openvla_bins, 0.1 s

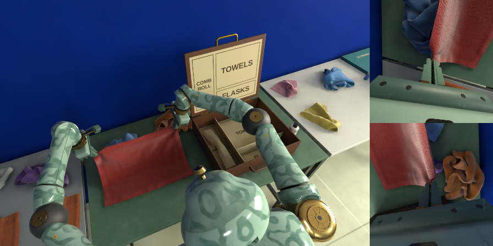R -44 13 1002, -22 58 79, -37 -79 48, 3. L -398 133 923, 11 48 87, 38 79 -48, 4. Base. Camera 924, -5 -66 -75

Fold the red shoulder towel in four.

129 134 131 126 128 128 7 129 134 132 128 128 128 0 128 128 128
